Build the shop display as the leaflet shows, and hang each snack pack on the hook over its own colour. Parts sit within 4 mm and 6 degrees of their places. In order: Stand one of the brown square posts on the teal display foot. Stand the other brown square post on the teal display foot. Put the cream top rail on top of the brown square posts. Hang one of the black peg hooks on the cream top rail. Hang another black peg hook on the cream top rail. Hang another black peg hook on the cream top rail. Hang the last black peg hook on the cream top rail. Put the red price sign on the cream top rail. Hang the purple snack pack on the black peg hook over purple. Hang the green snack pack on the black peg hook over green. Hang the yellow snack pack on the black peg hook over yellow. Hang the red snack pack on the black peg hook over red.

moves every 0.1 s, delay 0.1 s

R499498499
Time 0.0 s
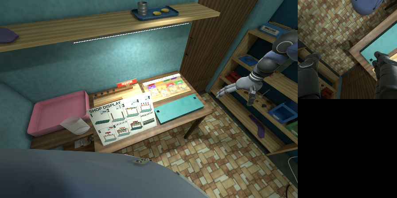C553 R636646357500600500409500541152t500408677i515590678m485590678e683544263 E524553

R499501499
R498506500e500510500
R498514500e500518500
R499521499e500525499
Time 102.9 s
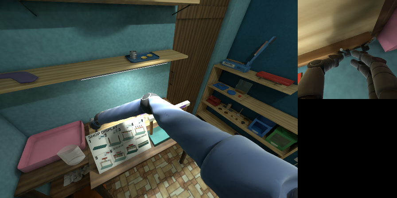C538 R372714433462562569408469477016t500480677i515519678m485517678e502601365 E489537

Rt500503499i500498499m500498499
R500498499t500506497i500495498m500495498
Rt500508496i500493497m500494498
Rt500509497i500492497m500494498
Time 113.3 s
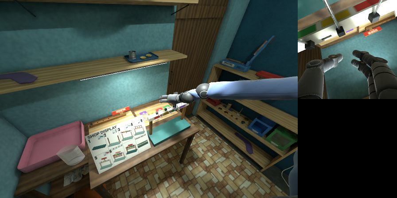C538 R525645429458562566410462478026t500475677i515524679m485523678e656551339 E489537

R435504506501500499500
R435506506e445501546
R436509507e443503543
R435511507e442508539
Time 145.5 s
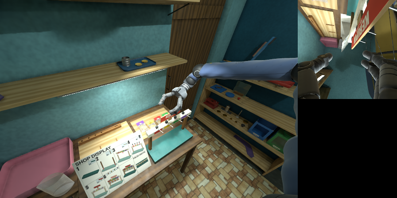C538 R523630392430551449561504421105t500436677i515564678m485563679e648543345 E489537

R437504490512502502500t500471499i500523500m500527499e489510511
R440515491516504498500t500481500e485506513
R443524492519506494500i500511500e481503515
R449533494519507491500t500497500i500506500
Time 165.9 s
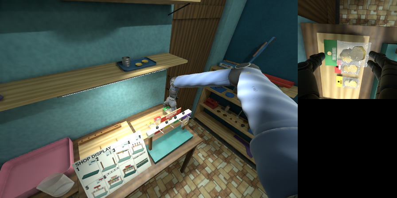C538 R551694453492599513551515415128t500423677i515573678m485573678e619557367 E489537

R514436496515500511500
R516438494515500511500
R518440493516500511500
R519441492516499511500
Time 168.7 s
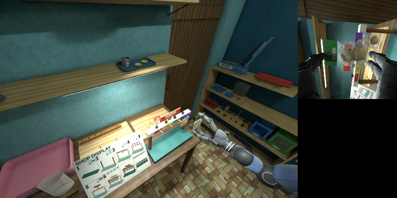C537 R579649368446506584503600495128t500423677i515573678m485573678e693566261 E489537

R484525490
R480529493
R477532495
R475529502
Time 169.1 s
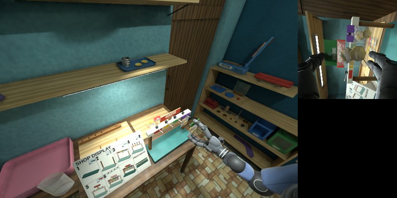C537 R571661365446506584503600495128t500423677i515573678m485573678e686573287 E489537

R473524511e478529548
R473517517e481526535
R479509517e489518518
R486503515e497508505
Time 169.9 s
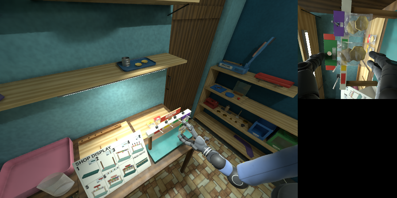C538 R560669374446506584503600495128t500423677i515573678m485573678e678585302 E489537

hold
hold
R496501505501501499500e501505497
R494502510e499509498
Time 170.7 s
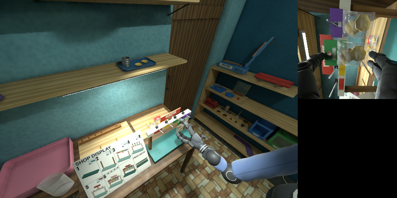C538 R556671381448505585503600496128t500423677i515573678m485573678e677591302 E489537

R491503511
R493504510
R495502505
hold
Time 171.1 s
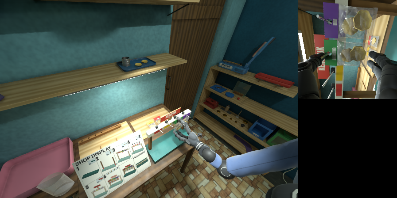C538 R554673385448505585503600496128t500423677i515573678m485573678e675593305 E489537

R499499498
hold
Rt500505501i500495501m500495501
Rt500502500i500498500m500498500
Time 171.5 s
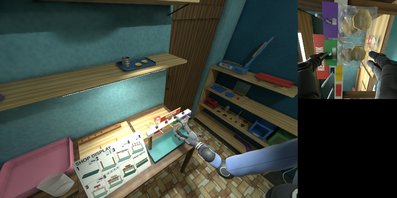C538 R554673385448506585503600496128t500423677i515573678m485573678e675593305 E489537

Rt500499500i500501500m500501500
R499498499t500498500i500502500m500502500
Rt500497500i500504500m500504500
Rt500496500i500505500m500505500
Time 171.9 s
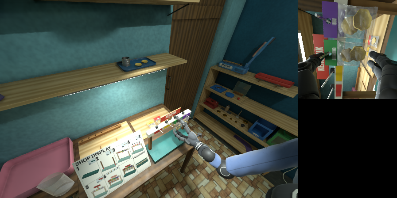C538 R554673385448506585503600496133t500420677i515576678m485575678e675593305 E489537

Rt500490500i500512500m500512500
Rt500489500i500513500m500513500
hold
hold
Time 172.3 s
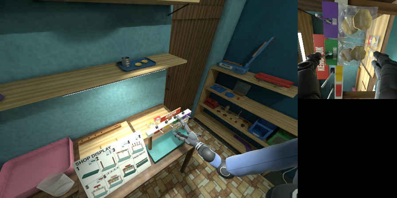C538 R554673385448506585503600496152t500408676i515590678m485590678e675593305 E489537

hold
hold
hold
R501499496
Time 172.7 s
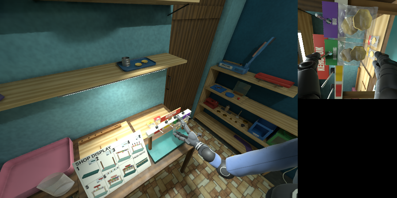C538 R554673385448506585503600496152t500408676i515590678m485590678e675593305 E489537

R503498493
R506498487
R510497480
R517496471
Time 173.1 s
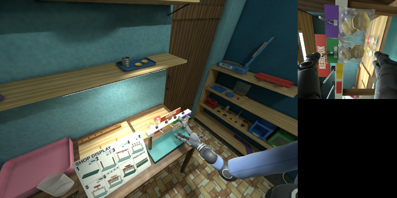C538 R556673380448506585503600495152t500408676i515590678m485590678e677592302 E489537

R521494465
R521484468502500501500
R519470476503500501500
R515455490505500503500
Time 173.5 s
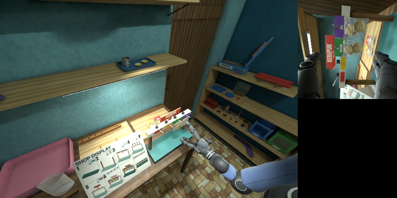C538 R565666368448504585503600497152t500408676i515590678m485590678e683585290 E489537

R509444501506499504500
R503439512506499504500
R498440518504500503500
R493441524503500502500
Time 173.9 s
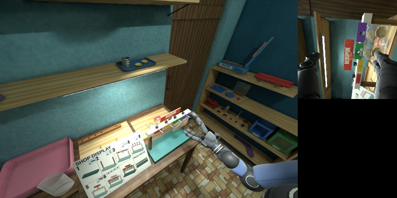C537 R568642372448496585498600504152t500408676i515590678m485590678e688573280 E489537

R489443527503500502500
R485446531503499502500
R481450535
R475456538
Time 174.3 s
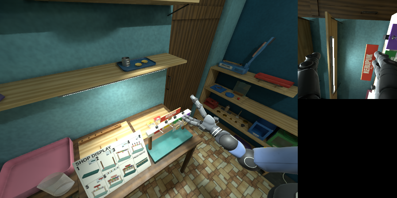C537 R562620386448492585495600507152t500408676i515590678m485590678e689568278 E489537

R470463540499500500500
R464474544497500499500
R460487544494500497500e486507540
R457504542491500494500e482506546
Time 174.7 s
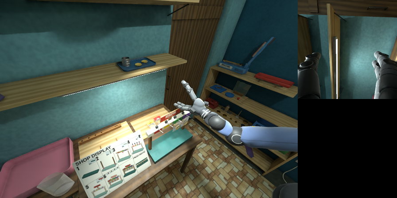C538 R548609405448496585497600503152t500408677i515590678m485590678e685571291 E489537

R457518538489500492500
R459532532486500491500
R462540525482500489500
R467545518480500487500
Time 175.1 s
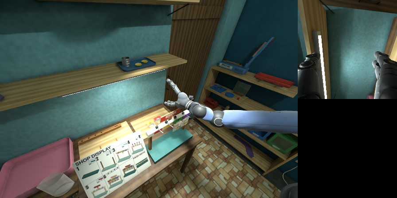C538 R531622419448518584509598484152t500408677i515590678m485590678e676574310 E489537

R471546515479500486500e476490542
R476545511478500486500e472486544
R480542509478500486500e467483546
R481542507478500486500
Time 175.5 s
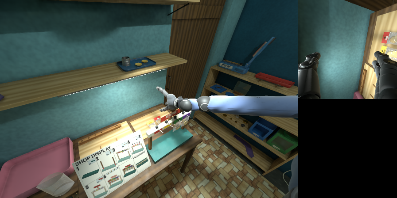C538 R521642424454550573526586457152t500408677i515590678m485590678e664570329 E489537

R482544506476500484500
R483547505475500483500
R483548505474501483500
R484550503474501483500
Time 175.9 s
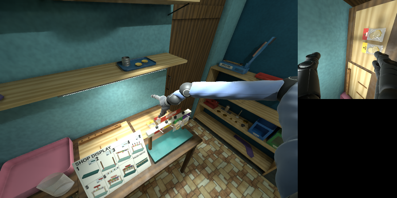C538 R515663426468580551541560432152t500408677i515590678m485590678e643565351 E489537

R485552502475501483500
R485554501476500484500
R486556500477500485500
R487559499479500486500
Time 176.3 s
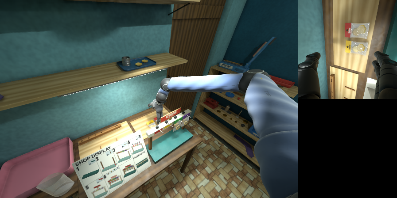C538 R510687427487597520550524417152t500408677i515590678m485590678e615569369 E489537

R489558498483500488500
R492553498487500490500
R495540498492500494500
R497526498497500497500
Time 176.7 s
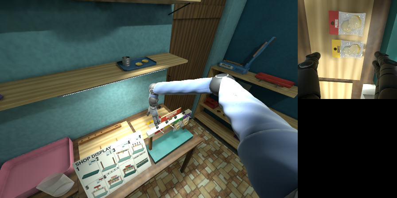C538 R507709425501600499552499414152t500408677i515590678m485590678e592579375 E489537

R500513498
R499506498500500499500
R499501499
hold
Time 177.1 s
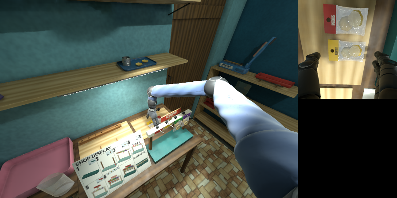C538 R507714425502600498551497414152t500408677i515590678m485590678e589582376 E489537

hold
R499499499
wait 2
R499507498500500501500t500504500i500497500m500497500
R499515498t500505500i500495500m500495500
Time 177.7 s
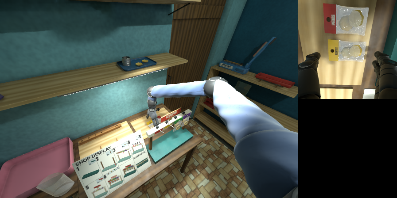C538 R507714426502600498551497414152t500408677i515590678m485590678e589582376 E489537

R499519498t500505500e494511499
R498516499t500504500i500496500m500496500e492509500
R499510499t500504500i500496500m500496500
Ri500496500m500496500
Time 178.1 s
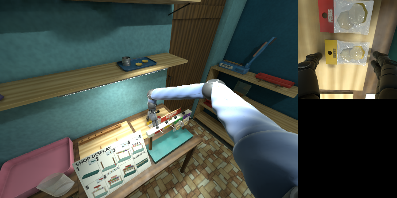C538 R507722425501600498551497414147t500415677i515584679m485584679e587586376 E489537

Rt500503500i500497500m500496500
Rt500503500i500497500m500496500
Rt500503500i500497500
Rt500503500i500497499m500497499
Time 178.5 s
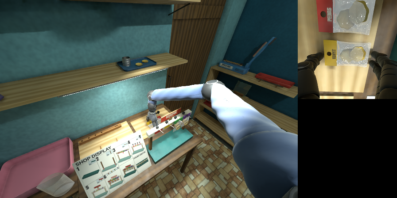C538 R507723425501600498551498414137t500419677i515579679m485578679e587586376 E489537

Rt500504500i500497499m500497499
Ri500497500m500496500
Rt500504500i500495500m500495500
Rt500502500i500495500m500495500
Rt500499500i500500499m500501500
Rt500503501i500500501m500499500
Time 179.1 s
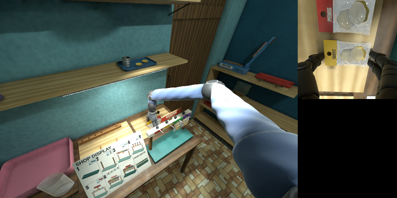C538 R507723425501600498551498414129t500421676i515573678m485573678e587586376 E489537

R499496499t500508502i500498501m500497501
R499486499i500494501m500494501
R500474499500500501500t500508501i500493501m500493501
R503458499503500503500m500492501
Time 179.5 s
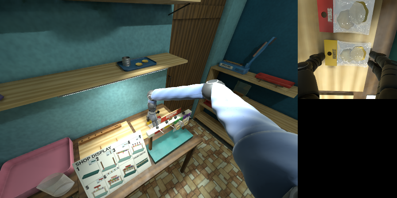C538 R507719425501600498552498414128t500423677i515574678m485574678e589583376 E489537

R507447499507500504500
R512439499510500506500
R517437500512500508500e556471482
R521437501513500509500e561472476
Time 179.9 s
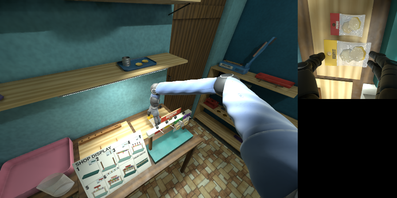C538 R511697426494599510551512415128t500423677i515573678m485573678e610571370 E489537

R523438501514500509500e561477471
R526439501514500510500e565482464
R528441500515499510500e566487458
R531442499515499510500e565490453
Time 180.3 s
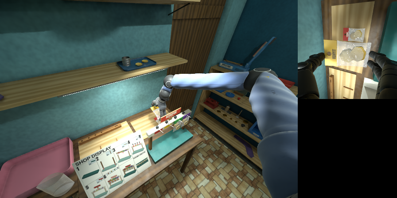C538 R521670428481593531548536420128t500423677i515573678m485573678e636562356 E489537

R532443499516500511500e563493447
R533446498516500511500e561497443
R535447497516499511500e560499438
R536450496516499511500
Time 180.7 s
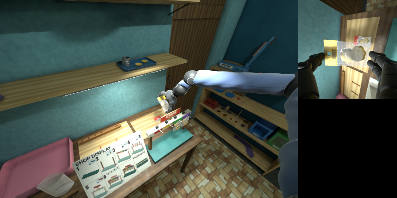C538 R534647428468580551541560432128t500423677i515573678m485573678e661559334 E489537

R539451496517500511500
R541452494517500511500
R542454491516499511500
R544457489516499511500
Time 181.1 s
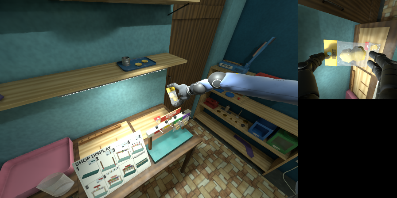C538 R551626427458560567531580448128t500423677i515573678m485573678e680560305 E489537

R546460487517499510500
R549464483517500510500
R551469477516500511500
R552477469516499510500
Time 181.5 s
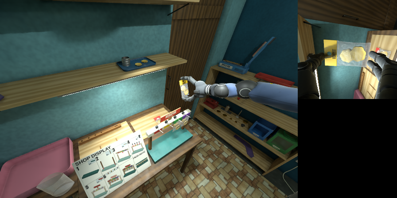C538 R570609421451537579519593468128t500423677i515573678m485573678e691560273 E489537

R550488461516499510500
R543502454515500509500
R531517449513500508500
R517530446510499506500
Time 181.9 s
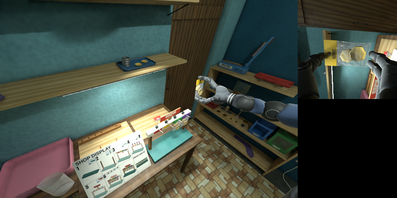C537 R590606405448515584507599487128t500423677i515573678m485573678e694555247 E489537

R504538448e501505472
R493543451502500501500e500510485
R484547452501500501500e501508501
R477548455
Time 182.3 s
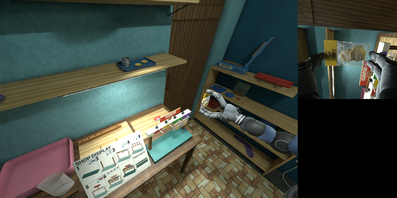C537 R591622383447507584503600494128t500423677i515573678m485573678e694557240 E489537

R472546460
R469545465
R467542469
R466539473
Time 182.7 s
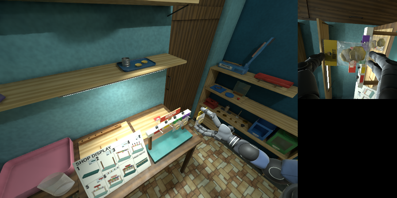C537 R579641367447507584503600494128t500423677i515573678m485573678e693562259 E489537

R466535477501500500500
R466532480
R465531483
R464529487
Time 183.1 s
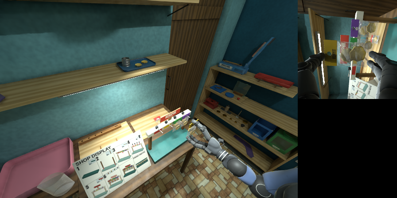C537 R565656358446506584503600495128t500423677i515573678m485573678e685577288 E489537

R463528490e471545555
R462524497e472544543
R462520506e478541525
R468514512e486532509
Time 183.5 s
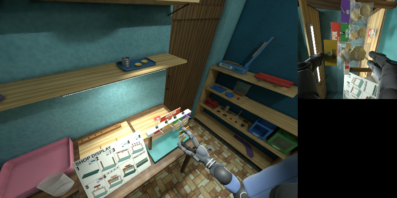C538 R550666356446505584503600495128t500423677i515573678m485573678e674595306 E489537

R478507515e495518499
R488501513e501505495
R494499507e503500494
R497498503e504499493
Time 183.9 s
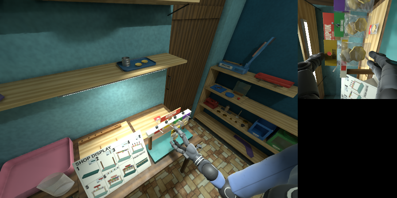C538 R542670362447505584502600495128t500423677i515573678m485573678e672601305 E489537

Re505499491
hold
hold
R499499499
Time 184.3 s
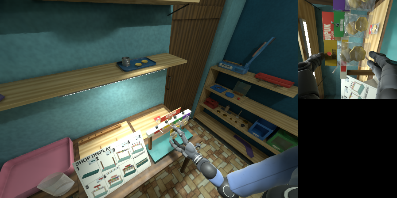C538 R542669363447506584503600495128t500423677i515573678m485573678e673602304 E489537

hold
hold
R496501504500501499500e500504496
R493503509501502499500e499510496
R491503511
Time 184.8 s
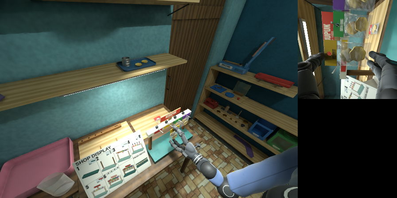C538 R541670364447506585503600495128t500423677i515573678m485573678e672604303 E489537

R490502512
R490502513
R490502512
R492503510
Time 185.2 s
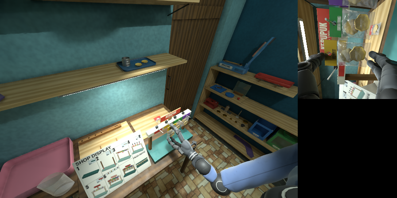C538 R538672370448505585503600496128t500423677i515573678m485573678e670607306 E489537

R492505509
R495503505
hold
hold
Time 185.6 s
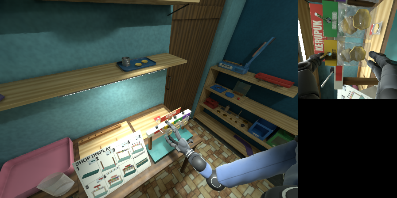C538 R535674373448505585503600496128t500423677i515573678m485573678e668609308 E489537

R499498499
hold
hold
hold
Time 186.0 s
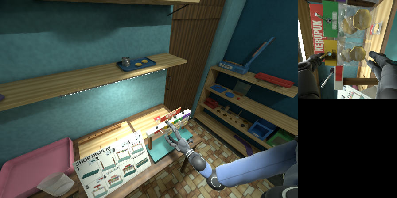C538 R535674374448505585503600496128t500423677i515573678m485573678e668609308 E489537

Rt500505501i500497500m500496501
Rt500501500i500499500m500499500
Rt500499500i500501500m500501500
Rt500497500i500503500m500503500
Rt500496500i500504500m500504500
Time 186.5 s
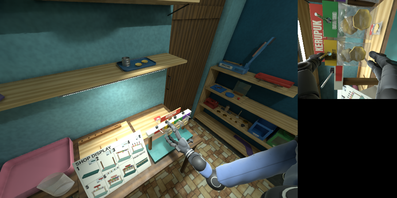C538 R535674374448505585503600496130t500421676i515574678m485574678e668609308 E489537

Rt500494500i500506500m500507500
Rt500490500i500510501m500510501
Rt500493501i500509501m500509501
Ri500509500m500509500
